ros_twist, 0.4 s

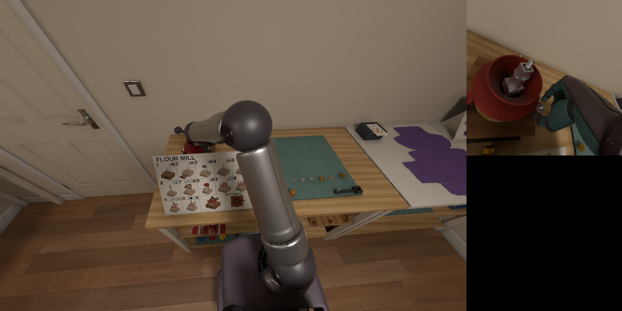R 603 235 151, 0 0 -100, 93 -37 0, 16, tips 15 25 124, 15 69 126, 7 43 69, -10 40 63, -21 39 57. Base. Camera 20 149 758, 65 -5 -76, -8 -100 0

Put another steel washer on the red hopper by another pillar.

twist: {linear: {x: -0.024, y: -0.078, z: 0.055}, angular: {x: 0.00, y: 0.00, z: 0.00}}
gripper: {position: 0.018}
thumb: {thumb_x: 0.002, thumb_y: -0.003, thumb_z: 0.000}
index: {index_x: 0.000, index_y: 0.004, index_z: 0.000}
middle: {middle_x: 0.000, middle_y: 0.002, middle_z: 0.007}
ring: {ring_x: 0.000, ring_y: -0.002, ring_z: 0.003}
little: {little_x: -0.001, little_y: 0.001, little_z: 0.005}
cmd_vel: {linear: {x: 0.000, y: 0.000}, angular: {z: 0.000}}
